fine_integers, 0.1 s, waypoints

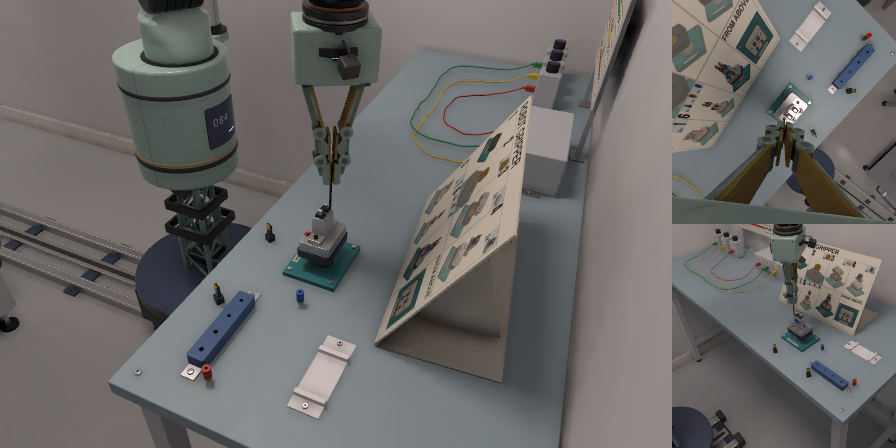R 634 -378 184, -1 1 -100, -85 -52 1, 3. Camera 928 -1038 629, -31 73 -61, 91 41 2
63371,-37805,18388,-27407,15320,249,279

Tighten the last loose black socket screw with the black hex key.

63648,-37753,18429,-20795,23378,136,3
